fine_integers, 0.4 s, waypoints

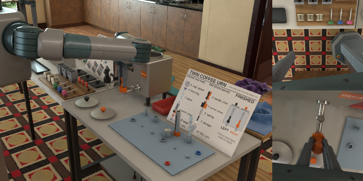R 625 -143 155, 1 0 -100, -14 -99 0, 25. L 420 473 431, 0 0 -100, 0 -100 0, 128. Base. Camera -402 -1267 790, 65 64 -41, 71 -71 1
62498,-14283,15475,-31306,2200,-161,2479,41987,47259,43120,31409,18,-31,12800,0,0,0

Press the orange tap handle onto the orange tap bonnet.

62544,-14319,15489,-31317,2199,-151,4214,41989,47265,43110,31419,20,-31,12800,-6,4,2
